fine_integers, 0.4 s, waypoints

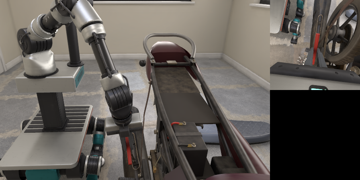R 327 414 579, -27 10 -96, -5 99 12, 14. Camera 988 416 1145, -90 3 -43, 4 100 0
32696,41431,57925,902,-28619,-1624,1409

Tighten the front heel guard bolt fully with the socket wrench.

29963,42100,58820,-12869,-25358,436,13
